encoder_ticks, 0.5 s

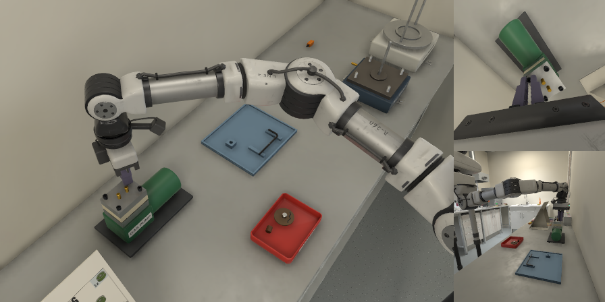R joints 15 101 -95 62 102 -91 166, 857 186 145, -1 0 -100, -88 48 1, 8. Torso joints 612. Base. Camera 379 533 866, 36 -55 -75, -82 -57 3
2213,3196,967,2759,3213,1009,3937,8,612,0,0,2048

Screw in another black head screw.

2214,3195,967,2760,3212,1010,3936,23,612,0,0,2048
